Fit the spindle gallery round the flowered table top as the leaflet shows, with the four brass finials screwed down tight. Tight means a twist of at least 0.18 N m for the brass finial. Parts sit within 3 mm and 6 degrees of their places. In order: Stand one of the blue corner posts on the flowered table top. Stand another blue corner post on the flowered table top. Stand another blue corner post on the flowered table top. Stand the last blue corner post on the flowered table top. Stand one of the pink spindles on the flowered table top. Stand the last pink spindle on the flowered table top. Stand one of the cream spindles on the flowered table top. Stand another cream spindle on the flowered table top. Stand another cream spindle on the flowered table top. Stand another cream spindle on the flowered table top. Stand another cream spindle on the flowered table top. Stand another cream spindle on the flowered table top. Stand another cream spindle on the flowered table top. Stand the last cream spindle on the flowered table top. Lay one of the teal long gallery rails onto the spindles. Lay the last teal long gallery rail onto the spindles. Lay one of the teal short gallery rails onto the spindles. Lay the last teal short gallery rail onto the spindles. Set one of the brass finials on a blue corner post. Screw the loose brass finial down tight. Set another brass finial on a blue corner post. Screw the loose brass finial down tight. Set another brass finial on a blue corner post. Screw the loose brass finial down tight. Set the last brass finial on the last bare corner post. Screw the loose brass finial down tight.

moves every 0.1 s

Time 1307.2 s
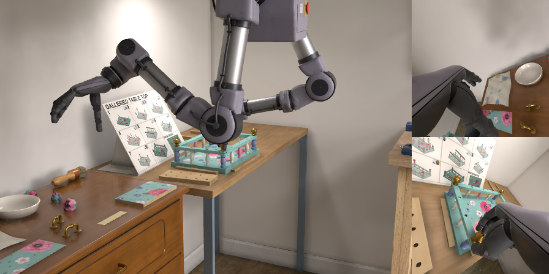C513 R514625738502600501466500594028t515525624i522568625m505568625r489540565l473538558e592561680 L413573599479593471596526513096t515512623i526395624m505394625r484394622l460398603e509570574

R501499500500447502500
R501499500500447501500r500500501
R501499500499447501500
R501500500499446501500
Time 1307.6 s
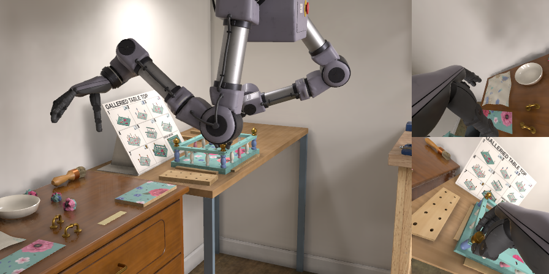C513 R514624738501600502411500546028t515525624i522568625m505568625r489540566l473538559e607551698 L413573599479593471596526513096t515512623i526395624m505394625r484394622l460398603e509570574

R501499501499446501500
R501499501499446500500
R500499501499447500500
R500499501499446500500
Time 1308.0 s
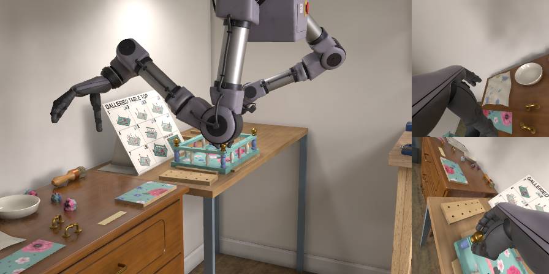C513 R514625738499600502404500473028t515525624i522568625m505568625r489540566l473538559e608539727 L413573599479593471596526513096t515512623i526395624m505394625r484394622l460398603e509570574

R500499500498446499500
R500499501498447499500
R500499500498446499500
R500499500498445499500
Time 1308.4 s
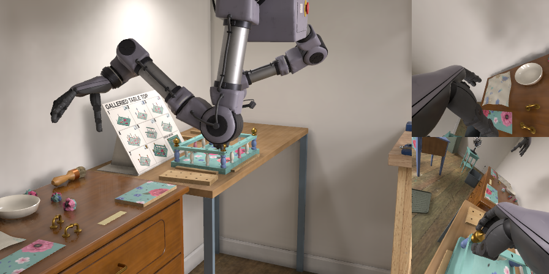C513 R515625739499600501447501415028t515525624i522568625m505568625r489540566l473538559e596537743 L413573599479593471596526513096t515512623i526395624m505394625r484394622l460398603e509570574

R499498500498446499500
R499499500499446499500
R500499500500448499500
R500499500500457498500
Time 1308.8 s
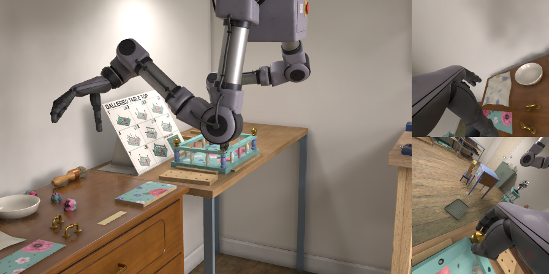C513 R515624739498600500518500402028t515525624i522568625m505568625r489540566l473538559e581551737 L413573599479593471596526513096t515512623i526395624m505394625r484394622l460398603e509570574

R499499500500469498500
R500500501500483498500
hold
hold
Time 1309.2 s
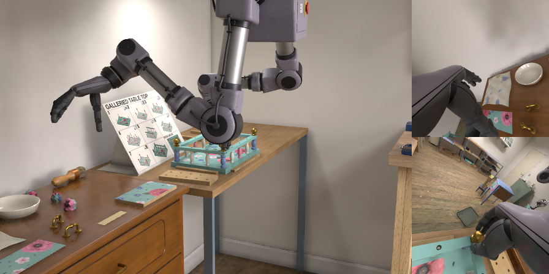C513 R514624739499600500538500407028t515525624i522568625m505568625r489540566l473538559e573558731 L413573599479593471596526513096t515512623i526395624m505394625r484394622l460398603e509570574

hold
Rt500503500i500497500m500496500
Rt500505500i500496500m500495500
R500499500500501500500i500496500m500495500
Rt500504500i500496500m500494500
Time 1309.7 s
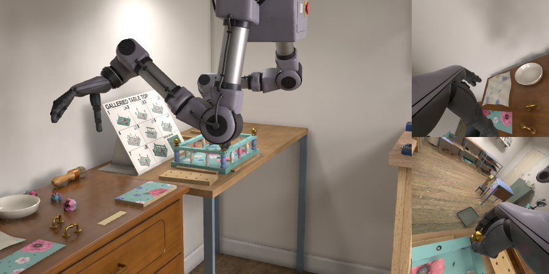C513 R514624739500600500537500407022t515528625i522565625m505564626r489540566l473538559e573558731 L413573599479593471596526513096t515512623i526395624m505394625r484394622l460398603e509570574

R500500500500501500500t501501500i500499500m500499499
R500500500500501500500t501507498i500498499m500497498r500500499
Rt501512496i500495498m500495497r500500497l500500497
R500500500500502500500t501515495i500494498m500493497
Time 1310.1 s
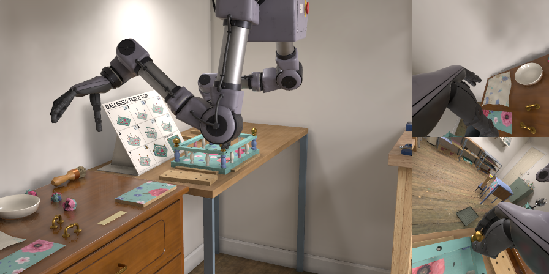C513 R514624739500600500536500407019t514530624i522564625m505564625r489540564l473538558e574558731 L413573599479593471596526513096t515512623i526395624m505394625r484394622l460398603e509570574

R500500500500507500500r500500497
R500500500500515500500t502514496i500494498m500493497r500500497l500500498
R500500499500531500500l500500498
R500500499500545500500r500500497l500500498
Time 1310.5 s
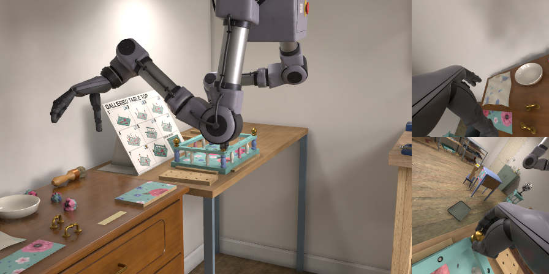C513 R514624739500600500514500401019t515530624i522564625m505563625r489540561l473538555e579553735 L413573599479593471596526513096t515512623i526395624m505394625r484394622l460398603e509570574

R500499499500553500500m500493498l500501498
R500499499500556501500r500501497l500501498
R500500499500556501500
R500500499500556501500r500501498l500501498
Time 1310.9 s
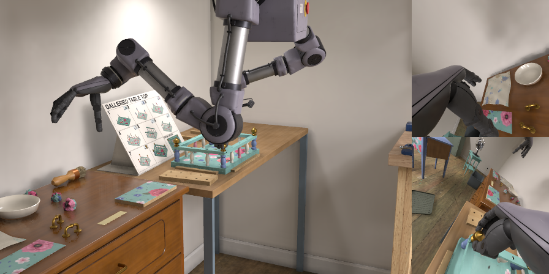C513 R515624739501600500434501425019t515530624i522564625m505563625r488541557l473539553e595538743 L413573599479594472596526513096t515512623i526395624m505394625r484394622l460398603e508570574

R500500499500555501500
R499500499500553502500
R499500499501552502500r500501499l500501499
R499500499501553501500
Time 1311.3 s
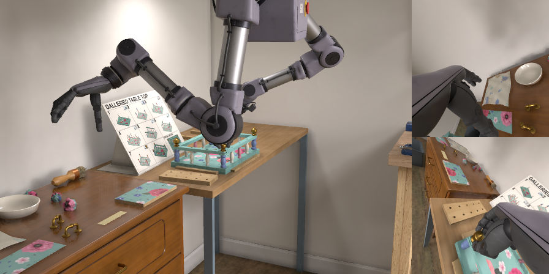C513 R514624738500600499401500489019t515530624i522564625m505563625r488542556l472540551e607538730 L413573599479594472596526513096t515512623i526395624m505394625r484394622l460398603e508570574

R499500499501554500500
R499500500501555500500
R499500500502555500500
R498500500502556500500
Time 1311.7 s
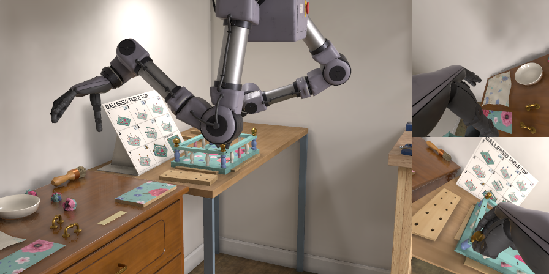C513 R514624738500600499416501554019t515530624i522564625m505563625r488543556l472540551e608550701 L413573599479593471596526513096t515512623i526395624m505394625r484394622l460398603e509570574

R498500500502556500500
R499500501501556500500
R499500501501556499500
R499500501501556499500
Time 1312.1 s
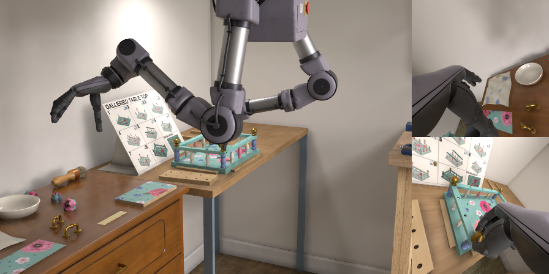C513 R514624738499600499487501599019t515530624i522564624m505563625r488543556l472540551e593560681 L413573599479593471596526513096t515512623i526395624m505394625r484394622l460398603e509570574

R499500501501556499500
R499500501500555499500
R499500501500556499500
R499499501500556498500
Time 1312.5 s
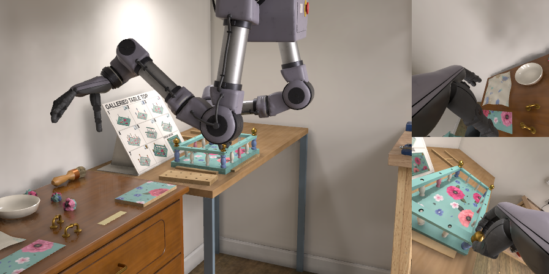C513 R514625739498600500552501585019t514530624i522563624m505563625r488543556l472540551e574568680 L413573599479593471596526513096t515512623i526395624m505394625r484394622l460398603e509570574

R500499501500545498500
R500499501500532498500
R500499501500517499500
hold
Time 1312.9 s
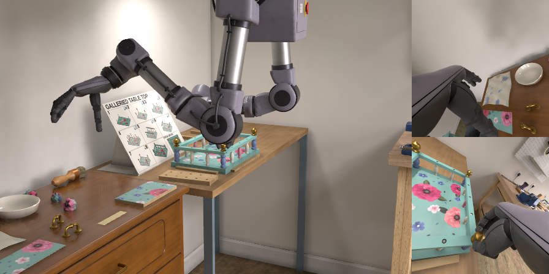C513 R514625739500600500586500551019t514530624i522563624m505563625r488543556l472540551e563570686 L413573599479593471596526513096t515512623i526395624m505394625r484394622l460398603e509570574

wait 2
Rt501508498i500497499m500496498
R500499501500499500500t500501500i500499500m500499500
Rt500499500i500501500m500501500
R500500500500498500500
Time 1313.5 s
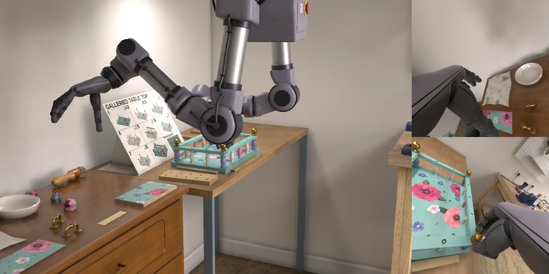C513 R514624739500600500586500552021t514528624i522564625m505564626r488543556l472540551e563570687 L413573599479593471596526513096t515512623i526395624m505394625r484394622l460398603e509570574

R500500500500497500500t500500499i500501500m500501500
R500500500500494500500t501500500i500502500m500501500
R500500500500486500500t500498500i500503500m500503500
R500500500500475500500i500501500
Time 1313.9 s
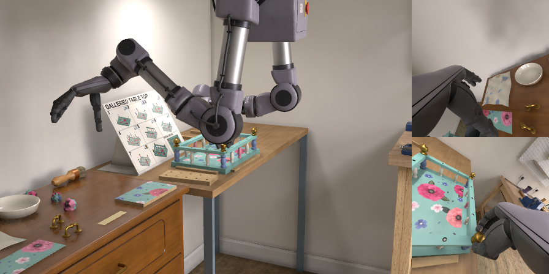C513 R514624739500600500580500560024t514527624i522566625m505566626r488543556l472540551e565570685 L413573599479593471596526513096t515512623i526395624m505394625r484394622l460398603e509570574

R500500499500462500500t500499500m500501500
R500500499500453500500m500502500r500499504l500499503
R501500499500448500500i500501500r500499505l501498505
R501500499500446500500i500502501r500499506l501498506
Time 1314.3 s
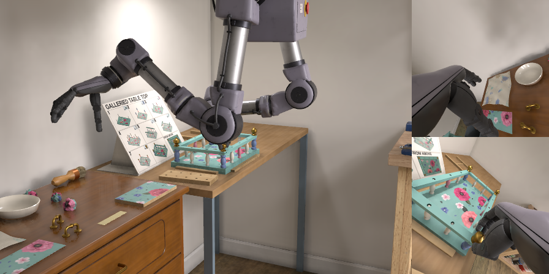C513 R514624739501600499532500595027t514526624i522566625m505568626r488542559l473539553e578566678 L413573599479593471596526513096t515512623i526395624m505394625r484394622l460398603e509570574

R501500500501446501500r500499505l500499505
R500500499500446501500t501500500r500499505l500499504
R501500499500446501500
R500499500500446501500l500500501
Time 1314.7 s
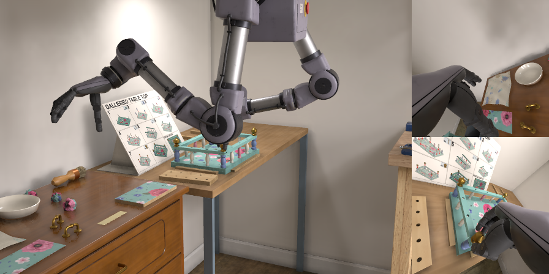C513 R514625738501600500457500590028t515526624i522568626m505569626r489540565l473537559e597558684 L413573599479593471596526513096t515512623i526395624m505394625r484394622l460398603e509570574

R501499500499447501500
R500500500499446501500
R501500500499447501500
R501499500499446501500
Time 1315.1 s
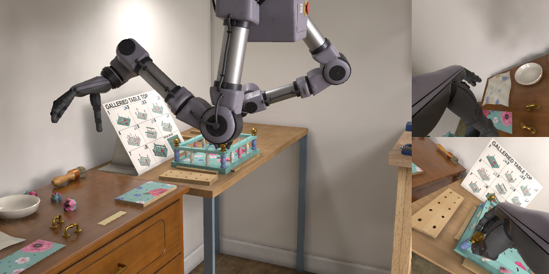C513 R514625738501600501407500537028t515526624i522568626m505569626r489540565l473538559e609548705 L413573599479593471596526513096t515512623i526395624m505394625r484394622l460398603e509570574

R501499501499446501500
R500499501499447500500
R500499501499448500500
R500499500498447499500
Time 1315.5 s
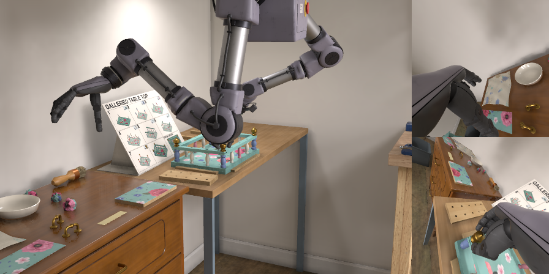C513 R514625738500600502404500473028t515526624i522568626m505569626r489540565l473538559e606537734 L413573599479593471596526513096t515512623i526395624m505394625r484394622l460398603e509570574

R500499501498446499500
R499499500498445500500
R500499500498446500500
R500499500499447499500
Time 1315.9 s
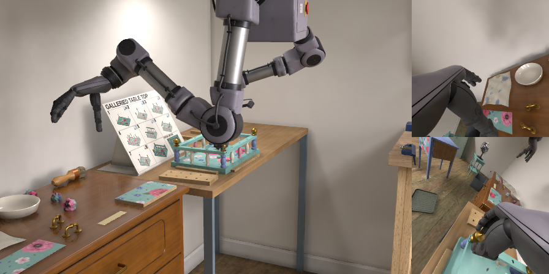C513 R515625739499600501456500410028t515526624i522568626m505569626r489540565l473538559e592540743 L413573599479593471596526513096t515512623i526395624m505394625r484394622l460398603e509570574

R500499500499446499500
R499499500499447499500
R499499500500458498500
R499499500500469498500
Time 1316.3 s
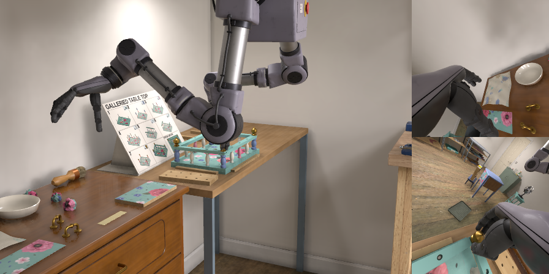C513 R514624739498600500524500403028t515526624i522568626m505569626r489540565l473538559e577555734 L413573599479593471596526513096t515512623i526395624m505394625r484394622l460398603e509570574

R500499500500483498500
hold
hold
hold
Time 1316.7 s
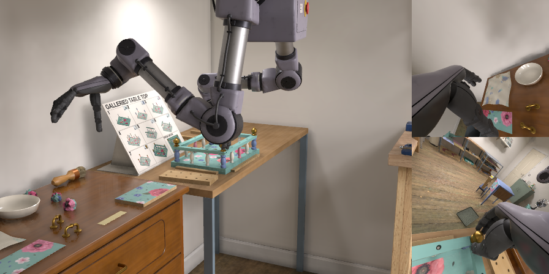C513 R514624739500600500538500407028t515526624i522568626m505569626r489540565l473538559e573558731 L413573599479593471596526513096t515512623i526395624m505394625r484394622l460398603e509570574

R501501500i500498500m500498500
Rt500504501i499494500m500494500
R501500500500501500500
Rt500505500i499494500m500494500
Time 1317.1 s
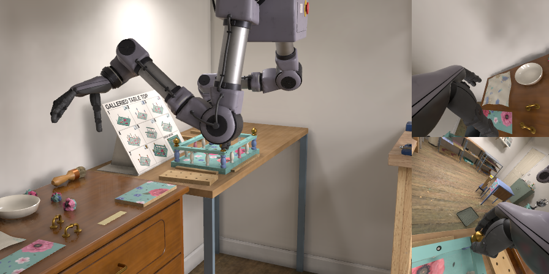C513 R515624739500600500537500407022t515528625i522564626m505564626r489540565l473538559e573558731 L413573599479593471596526513096t515512623i526395624m505394625r484394622l460398603e509570574

R500500500500501500500t500502499i500498499m500499499
R499500500500501500500t501508497i500496498m500497498
Rt501513496i499494498m500494497r500500497l500500498
R500500500500502500500t501516496i499492498m500493498
